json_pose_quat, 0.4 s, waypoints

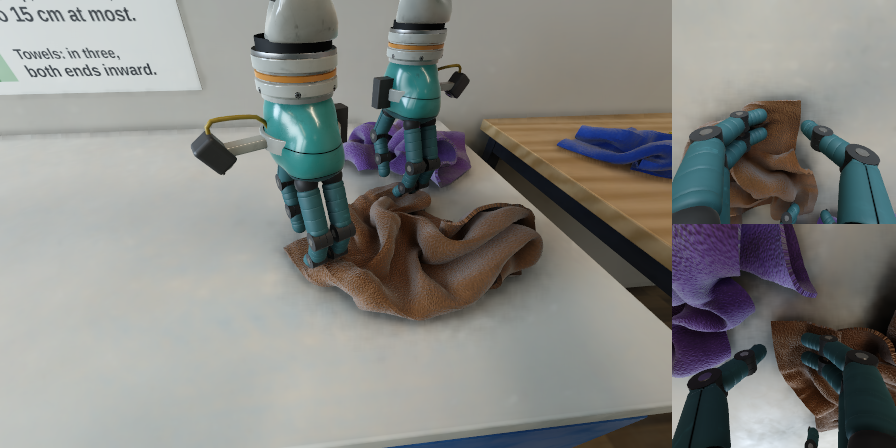R 529 -129 850, -1 0 -100, -95 -32 1, 38, tips 0 -28 145, 12 27 147, -12 27 146. L 415 -1 849, 0 1 -100, 91 41 0, 37, tips 0 28 145, 12 -27 147, -12 -27 147. Base. Head -6 40. Camera 193 -8 1051, 76 -8 -64, -10 -100 0
{"right": {"position": [0.529, -0.129, 0.850], "rotation": [0.002, 0.812, -0.584, -0.002], "gripper": 0.038, "thumb": [0.000, -0.028, 0.145], "index": [0.012, 0.027, 0.147], "middle": [-0.012, 0.027, 0.146]}, "left": {"position": [0.415, -0.001, 0.849], "rotation": [0.000, -0.541, -0.841, -0.003], "gripper": 0.037, "thumb": [0.000, 0.028, 0.145], "index": [0.012, -0.027, 0.147], "middle": [-0.012, -0.027, 0.147]}, "base": [0.000, 0.000, 0.000], "head": [-0.100, 0.701]}

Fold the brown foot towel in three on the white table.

{"right": {"position": [0.531, -0.128, 0.843], "rotation": [-0.002, 0.809, -0.588, -0.004]}, "left": {"position": [0.416, 0.000, 0.843], "gripper": 0.038, "index": [0.012, -0.027, 0.146]}}
